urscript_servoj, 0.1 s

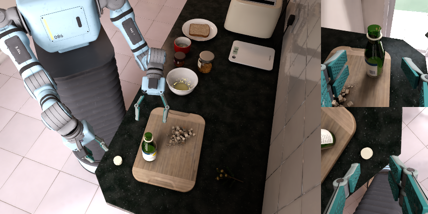R joints 69 -12 48 9 -110 -164, 558 -55 136, 8 25 -97, 0 -97 -25, 46. L joints 24 14 118 39 -79 -13, 531 160 165, 77 -45 -45, -50 -86 0, 85. Torso joints 388. Camera 993 -16 915, -53 25 -81, 42 91 0
servoj([1.2102, -0.2131, 0.8409, 0.1648, -1.9222, -2.8686]) # right
rq_move(157) # right
servoj([0.4275, 0.2497, 2.0526, 0.6766, -1.3841, -0.2218]) # left
rq_move(74) # left
set_torso([0.388])

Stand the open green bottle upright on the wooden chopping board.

halt
